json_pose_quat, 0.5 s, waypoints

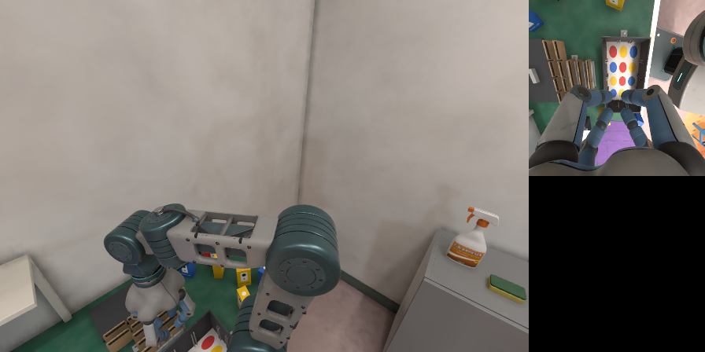R 378 161 254, -1 0 -100, -88 47 1, 27, tips 0 -23 157, 23 0 158, 0 23 158, -23 0 158. Base. Head -31 28. Camera 20 116 784, 76 -46 -46, -52 -86 0
{"arm": {"position": [0.378, 0.161, 0.254], "rotation": [0.002, 0.515, -0.857, -0.002], "gripper": 0.027, "thumb": [0.000, -0.023, 0.157], "index": [0.023, 0.000, 0.158], "middle": [0.000, 0.023, 0.158], "ring": [-0.023, 0.000, 0.158]}, "base": [0.000, 0.000, 0.000], "head": [-0.542, 0.482]}

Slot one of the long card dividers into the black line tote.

{"arm": {"position": [0.376, 0.162, 0.255], "rotation": [0.001, 0.515, -0.857, -0.001], "thumb": [0.000, -0.023, 0.158]}, "base": [0.013, 0.000, -0.016]}
